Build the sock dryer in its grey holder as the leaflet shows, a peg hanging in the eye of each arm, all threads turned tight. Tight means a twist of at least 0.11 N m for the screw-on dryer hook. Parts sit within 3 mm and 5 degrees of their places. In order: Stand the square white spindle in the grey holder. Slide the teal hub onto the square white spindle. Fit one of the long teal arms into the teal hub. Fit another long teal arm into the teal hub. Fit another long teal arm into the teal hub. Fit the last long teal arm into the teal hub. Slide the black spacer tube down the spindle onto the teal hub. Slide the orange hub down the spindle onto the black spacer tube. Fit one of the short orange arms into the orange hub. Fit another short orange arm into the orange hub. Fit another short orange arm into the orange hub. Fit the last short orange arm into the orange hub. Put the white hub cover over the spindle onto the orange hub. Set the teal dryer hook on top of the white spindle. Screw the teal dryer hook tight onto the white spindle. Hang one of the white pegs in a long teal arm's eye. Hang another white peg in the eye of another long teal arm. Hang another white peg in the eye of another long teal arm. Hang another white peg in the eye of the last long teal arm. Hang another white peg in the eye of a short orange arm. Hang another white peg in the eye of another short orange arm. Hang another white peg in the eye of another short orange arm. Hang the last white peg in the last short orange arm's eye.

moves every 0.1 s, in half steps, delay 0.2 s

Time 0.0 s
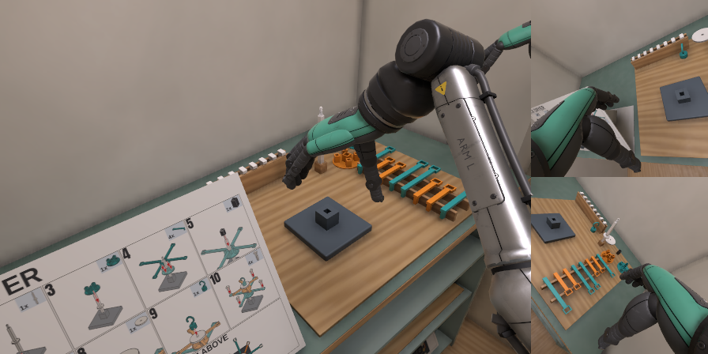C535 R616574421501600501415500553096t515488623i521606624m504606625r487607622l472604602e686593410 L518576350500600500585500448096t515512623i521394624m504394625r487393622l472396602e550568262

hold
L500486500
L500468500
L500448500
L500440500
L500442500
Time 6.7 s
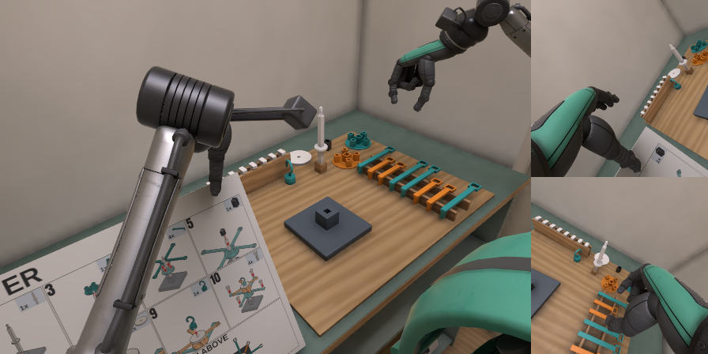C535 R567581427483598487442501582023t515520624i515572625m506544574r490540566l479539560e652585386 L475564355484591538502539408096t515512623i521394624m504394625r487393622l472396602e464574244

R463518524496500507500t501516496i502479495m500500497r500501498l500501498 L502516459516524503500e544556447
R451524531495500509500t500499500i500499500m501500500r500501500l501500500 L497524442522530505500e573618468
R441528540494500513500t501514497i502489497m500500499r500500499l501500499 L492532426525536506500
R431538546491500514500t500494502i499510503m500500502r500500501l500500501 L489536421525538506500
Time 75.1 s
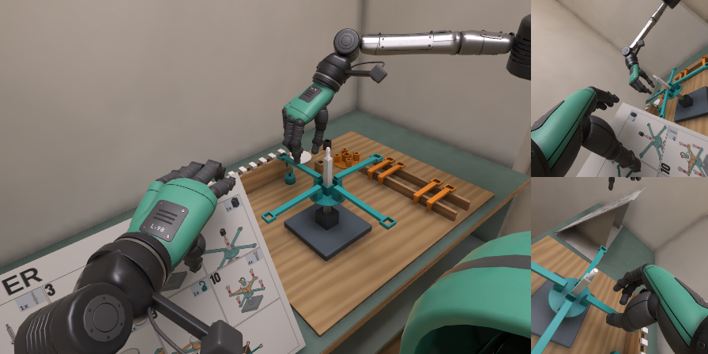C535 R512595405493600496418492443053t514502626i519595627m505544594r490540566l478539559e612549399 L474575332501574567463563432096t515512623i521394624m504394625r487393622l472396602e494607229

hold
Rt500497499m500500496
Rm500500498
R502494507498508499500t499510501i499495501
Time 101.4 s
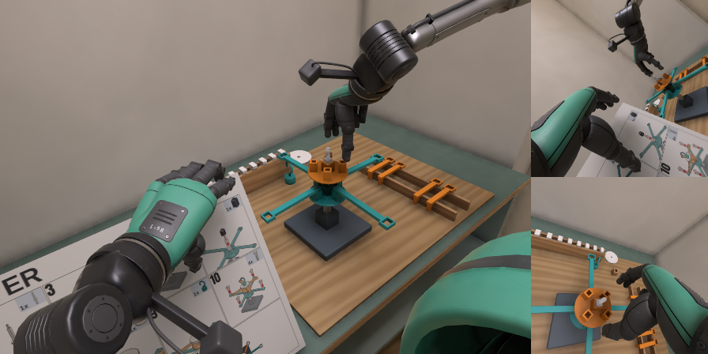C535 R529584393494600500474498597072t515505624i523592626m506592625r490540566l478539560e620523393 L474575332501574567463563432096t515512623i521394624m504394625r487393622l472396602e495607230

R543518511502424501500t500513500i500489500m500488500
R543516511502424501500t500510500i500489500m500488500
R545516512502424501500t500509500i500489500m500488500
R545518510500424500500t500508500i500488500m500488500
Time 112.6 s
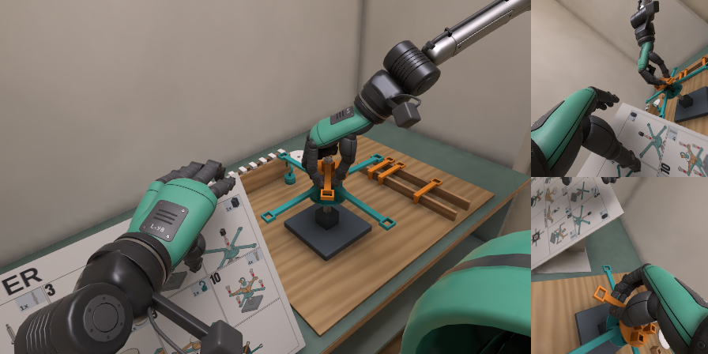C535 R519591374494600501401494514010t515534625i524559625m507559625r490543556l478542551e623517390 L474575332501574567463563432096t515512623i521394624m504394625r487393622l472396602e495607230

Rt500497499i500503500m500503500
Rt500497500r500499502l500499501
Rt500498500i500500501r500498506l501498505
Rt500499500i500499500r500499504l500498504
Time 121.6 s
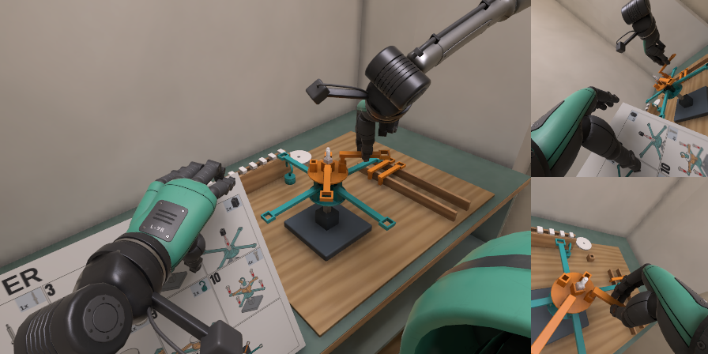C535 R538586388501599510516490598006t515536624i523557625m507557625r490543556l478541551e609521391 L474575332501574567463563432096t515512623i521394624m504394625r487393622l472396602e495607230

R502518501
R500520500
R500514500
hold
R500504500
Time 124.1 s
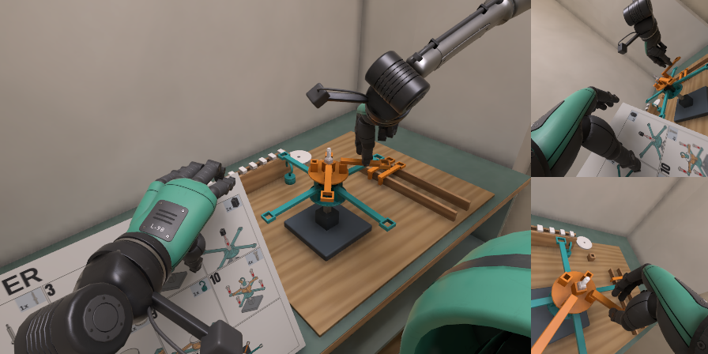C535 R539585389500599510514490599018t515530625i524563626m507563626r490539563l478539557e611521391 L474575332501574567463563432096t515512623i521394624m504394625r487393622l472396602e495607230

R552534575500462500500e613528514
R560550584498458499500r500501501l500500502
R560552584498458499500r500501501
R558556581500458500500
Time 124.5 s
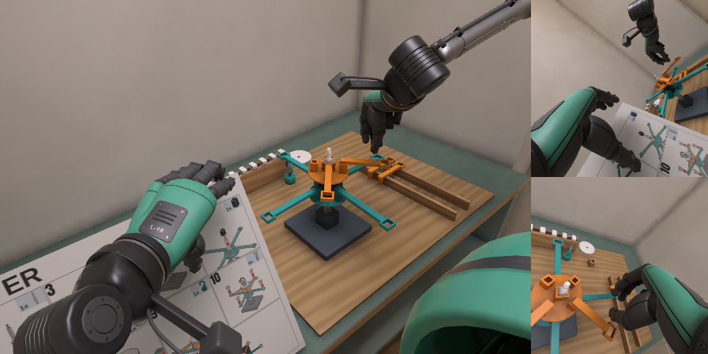C535 R546589400499600510494490599017t515531625i524563626m507563626r490539565l479539558e632526394 L474575332501574567463563432096t515512623i521394624m504394625r487393622l472396602e494607230

R557558581502460501500e610560482
R555562580502464501500e600562477
R553564579500464500500e586566474
R554568576500464500500e570562471
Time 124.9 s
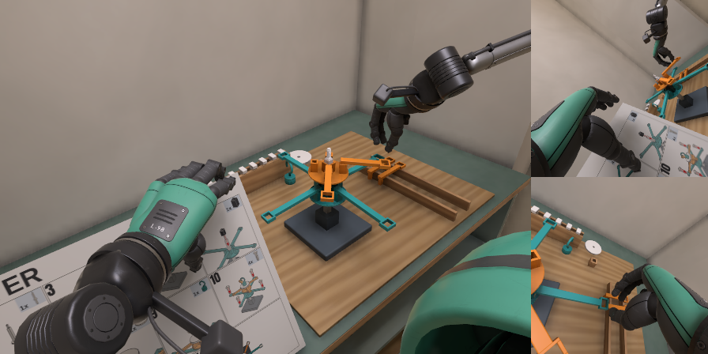C535 R557600416497600508467491594017t515531624i524563626m507563626r490540566l479539560e653538391 L474575332501574567463563432096t515512623i521394624m504394625r487393622l472396602e495607230

R550566574500464500500e558552470
R538566554500474500500
R521560532502486501500
R508544513
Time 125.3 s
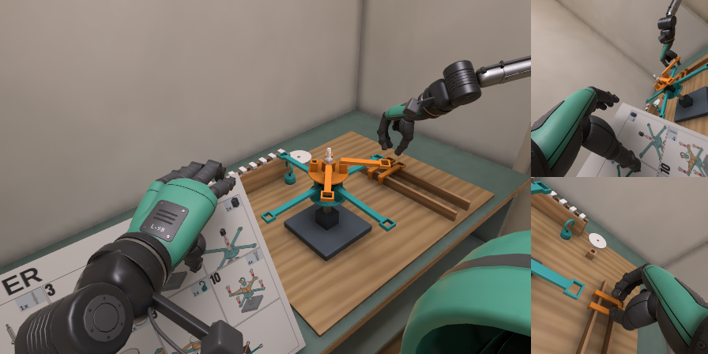C535 R568613431496600507445492583017t515531624i524563626m507563626r490540566l479539560e664549387 L474575332501574567463563432096t515512623i521394624m504394625r487393622l472396602e495607230

R503526503
R500512500499500502500
hold
R500502500
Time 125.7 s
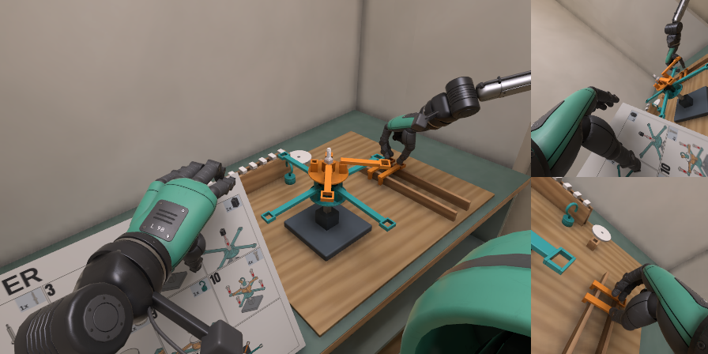C535 R569621433495600507442491581017t515531624i524563626m507563626r490540566l479539560e664550387 L474575332501574567463563432096t515512623i521394624m504394625r487393622l472396602e495607230

hold
hold
hold
R500516500
R498534499
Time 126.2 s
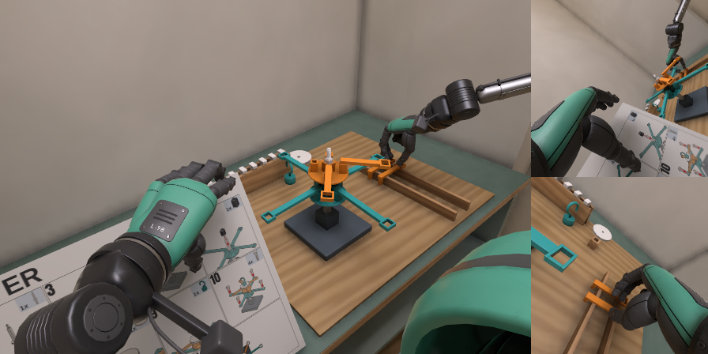C535 R569622433495600507442491581017t515531624i524563626m507563626r490540566l479539560e664550387 L474575332501574567463563432096t515512623i521394624m504394625r487393622l472396602e495607230

R498542499
R497532501
R499518502
hold
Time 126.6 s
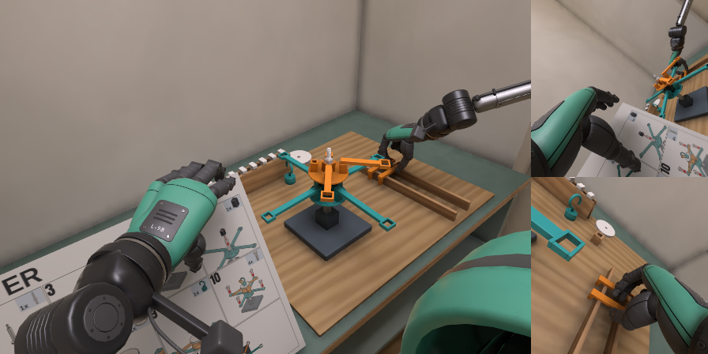C535 R569629433495600507442491581017t515531624i524563626m507563626r490540566l479539560e662552388 L474575332501574567463563432096t515512623i521394624m504394625r487393622l472396602e495607230

hold
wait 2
Rt500503500i500497500m499496500
Rt500505500i500495500m499494500
Rt500505500i500494500
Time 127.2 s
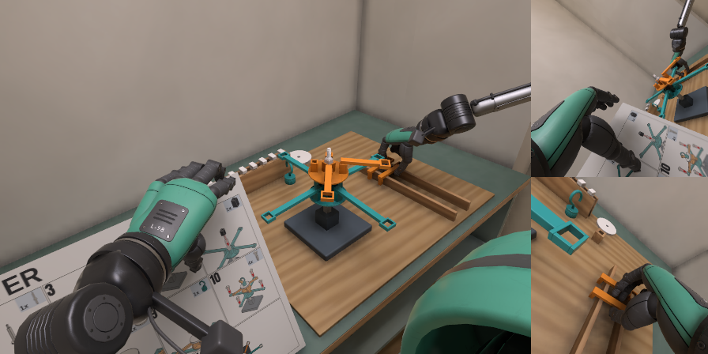C535 R569630434495600507442491581014t515532625i524562626m506561626r490540566l479539560e662552388 L474575332501574567463563432096t515512623i521394624m504394625r487393622l472396602e495607230

Rt500505500i500494500m500494500
Rt500502499i500499499m500498499
Rt501511496i499495498m500495497r500500499l500500499
Rt502521492i498491496m500491495r500500497l501500497
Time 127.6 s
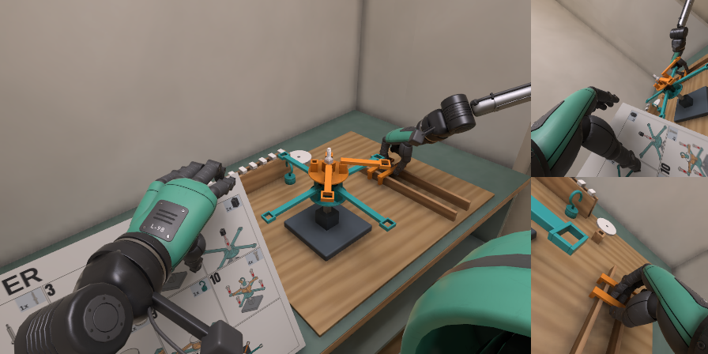C535 R569629434495600507442491581009t515534625i524558626m506557626r490540566l479539560e662552388 L474575332501574567463563432096t515512623i521394624m504394625r487393622l472396602e495607230

Rt503527489i497488496m499488494
R501496498i497488495r500500497
R500476500r500500497l501500497
R500454500i498487495
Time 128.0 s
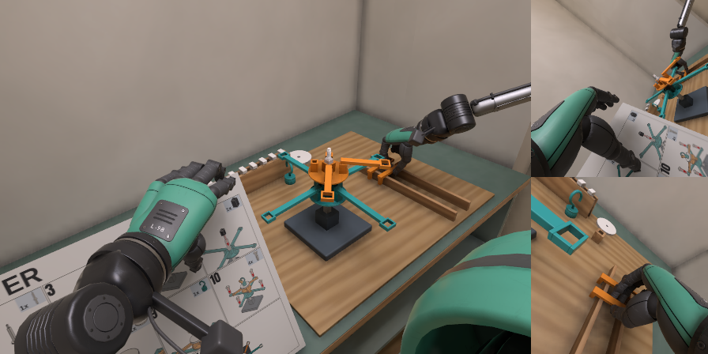C535 R569629433495600507442491581006t515536624i523558625m505557625r491540563l479539557e662552388 L474575332501574567463563432096t515512623i521394624m504394625r487393622l472396602e495607230

R496440501m500488494r500500497
R487436500501496498500r499500497l500500498
R458434501501484498500
R427432500502470501500
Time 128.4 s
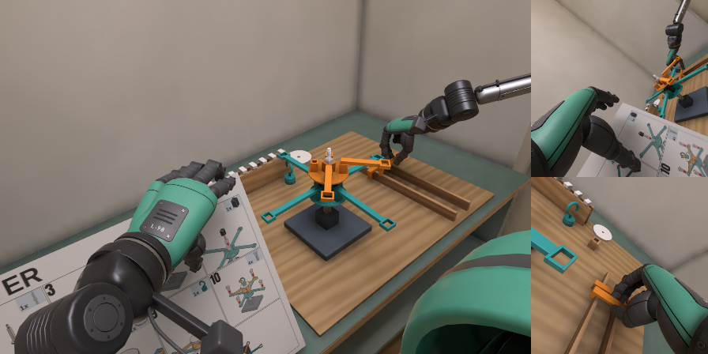C535 R568619434495600507441491580006t515536624i524557625m506557625r491540560l480539554e664550387 L474575332501574567463563432096t515512623i521394624m504394625r487393622l472396602e495607230

R406428500502462501500i498488495r500501498l500501498
R403428497502460501500e436462530
R404426485502460501500e437460522
R411426470504458501500e442464518
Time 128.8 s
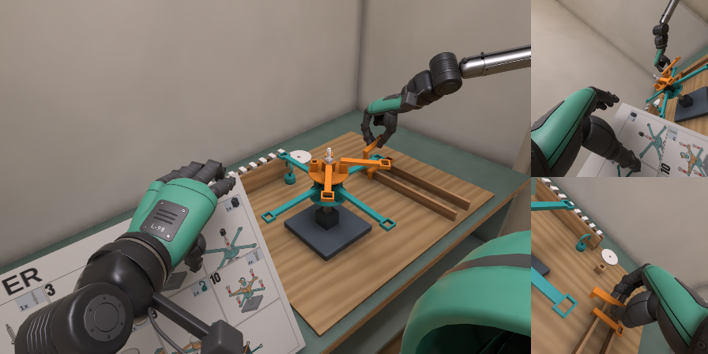C535 R552605433494600507424491564006t515536624i524557625m506557625r490540557l479540552e654544392 L474575332501574567463563432096t515512623i521394624m504394625r487393622l472396602e495607230

R419428450502458501500r500501499l500501500
R428430436501460503500
R438434422501462503500
R447442416501462503500r499502499l500501499
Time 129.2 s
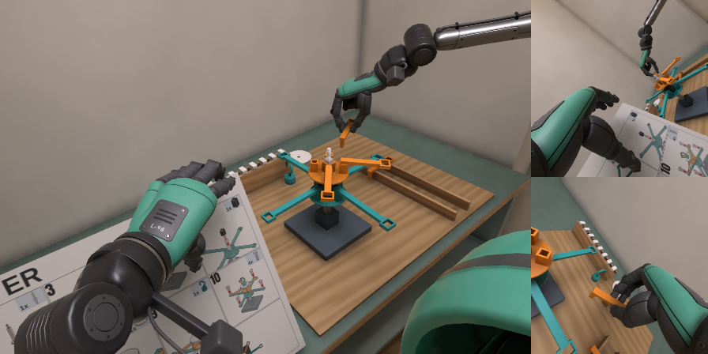C535 R535591425491599506409490540006t515536624i524557625m506557625r490541557l478541551e643538395 L474575332501574567463563432096t515512623i521394624m504394625r487393622l472396602e495607230

R457456424501468503500e474484502
R468474442499476502500e477484501
R483494467500486500500e487490500
R493508487e493502502
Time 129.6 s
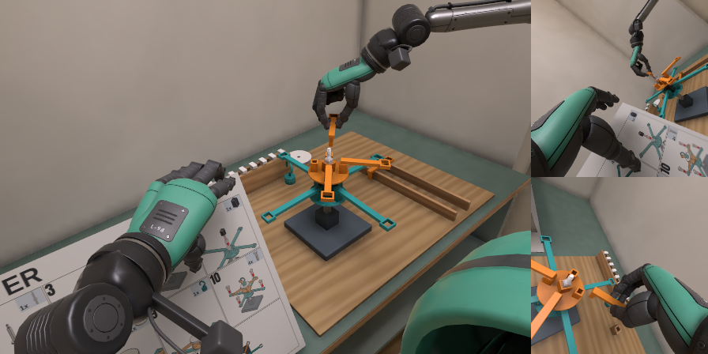C535 R525582410489599505402488519006t515536624i524557625m506557625r490543556l478542551e638535396 L474575332501574567463563432096t515512623i521394624m504394625r487393622l472396602e494607230

R501512498
hold
R501500503
hold
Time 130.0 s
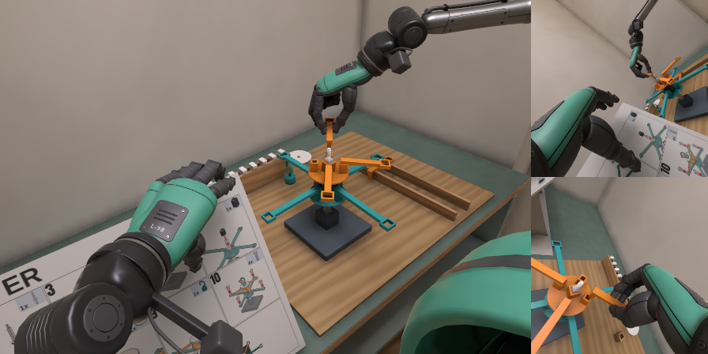C535 R525583408489599505402489516006t515536624i524557625m506557625r490543556l478542551e637535396 L474575332501574567463563432096t515512623i521394624m504394625r487393622l472396602e494607230

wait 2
R501500496499502502500
R502502494497502501500
R501504496
R502506501
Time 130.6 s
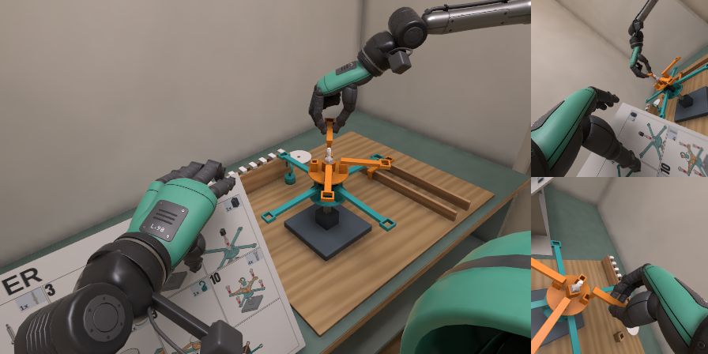C535 R525583408489599504402488517006t515536624i524557625m506557625r490543556l478542551e638535396 L474575332501574567463563432096t515512623i521394624m504394625r487393622l472396602e494607230

R500508500
R500512500
R500510500
R500508500
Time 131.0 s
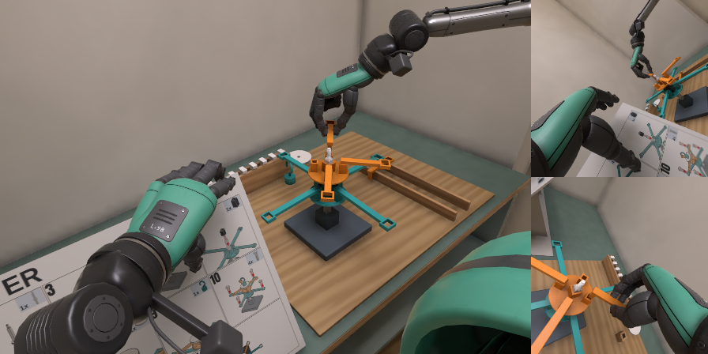C535 R525585408489599504402488517006t515536624i524557625m506557625r490543556l478542551e638536396 L474575332501574567463563432096t515512623i521394624m504394625r487393622l472396602e494607230

Rt504525490
hold
hold
hold
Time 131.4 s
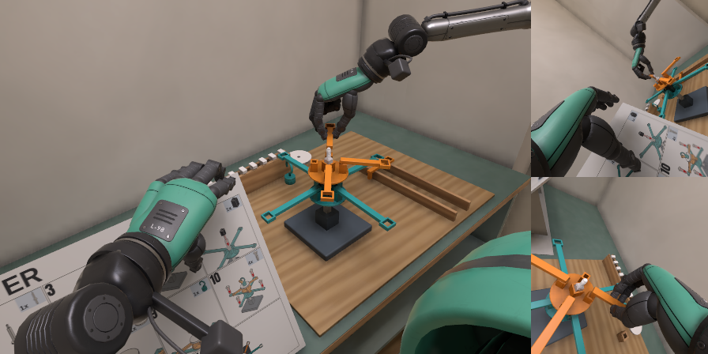C535 R525586408489599504402488517006t515536624i524557625m506557625r490543556l478542551e638536396 L474575332501574567463563432096t515512623i521394624m504394625r487393622l472396602e494607230

hold
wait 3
R501508498
R500518500
R500520500
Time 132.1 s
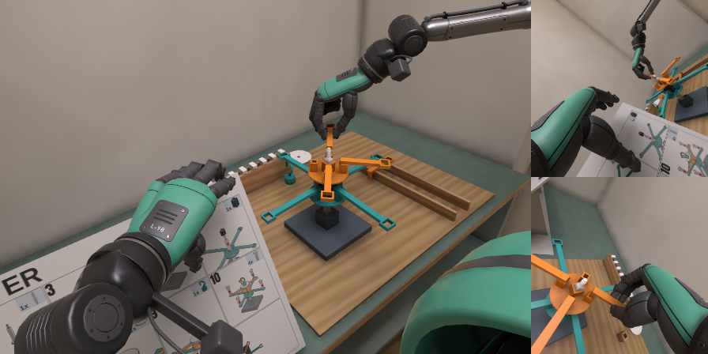C535 R525586408489599504402488517006t515536624i524557625m506557625r490543556l478542551e638536396 L474575332501574567463563432096t515512623i521394624m504394625r487393622l472396602e494607230

R500512500
R500506500
R500504500
hold
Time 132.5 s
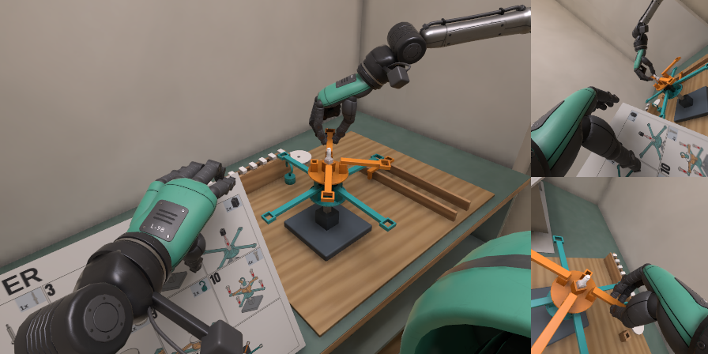C535 R525590408489599504402488517006t515536624i524557625m506557625r490543556l478542551e638538397 L474575332501574567463563432096t515512623i521394624m504394625r487393622l472396602e494607230

hold
hold
Rt502513496i498494498m500494497
Rt501500500i500499500m500499500
Rt500499500i500501500m500501500
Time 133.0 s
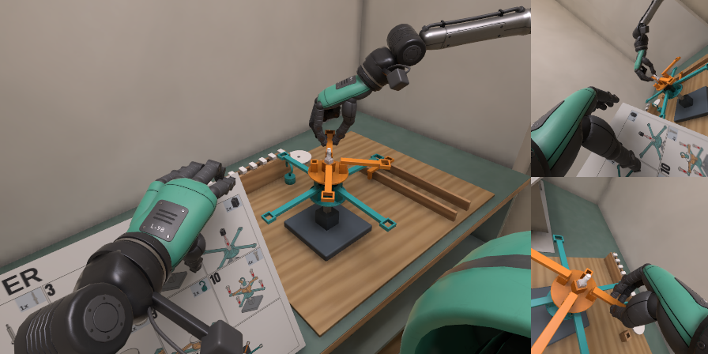C535 R525590408489599504402488517006t515536624i524557625m506557625r490543556l478542551e637538397 L474575332501574567463563432096t515512623i521394624m504394625r487393622l472396602e494607230

Rt500499500i500502500m500502500
Rt500499500i500502500m500502500
Rt500498500i500503500m500503500
Rt500496500i500503500m500503500
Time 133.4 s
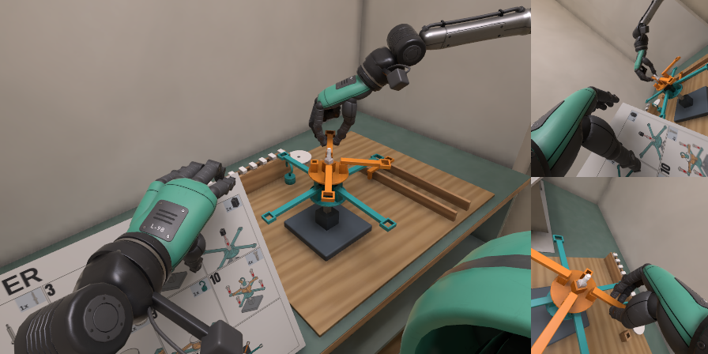C535 R525590408489599504402488517011t515533625i524559625m507559626r490543556l478542551e637538397 L474575332501574567463563432096t515512623i521394624m504394625r487393622l472396602e494607230

Rt500497500m500503500r500499502l500499501
Rt500499500r500498504l500499503
Rr501497505l501498506
R503488499i499501500r500499506l501499504
